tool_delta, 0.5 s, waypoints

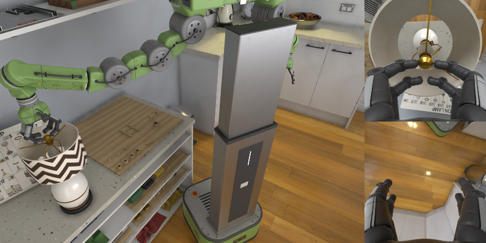R 619 790 1453, 0 100 0, -94 0 34, 126, tips 18 -74 147, 18 74 147, -18 74 147, -18 -74 147. L -521 597 700, 0 100 0, -62 0 -79, 26, tips 18 22 131, 18 -20 131, -18 -12 131, -18 12 131. Base. Camera 1734, -2 61 79, 100 3 0

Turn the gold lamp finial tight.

R500500500i500500500m500500500r500500500 L501493500500501543479t500479490i500527484m500523485r500477485 B500500500
